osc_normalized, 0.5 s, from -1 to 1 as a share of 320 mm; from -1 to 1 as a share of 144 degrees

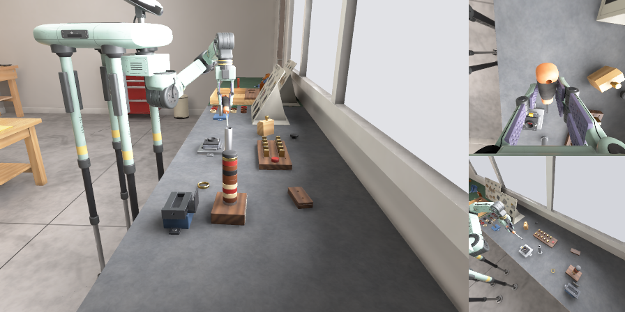R 510 33 153, 1 -1 -100, 95 32 0, 33. Base. Camera 877 -1285 417, -22 91 -36, 97 24 0

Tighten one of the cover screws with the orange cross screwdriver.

[-0.005, -0.036, -0.067, 0.004, 0.002, -0.039, 0.51, 0.000, 0.000, 0.000]
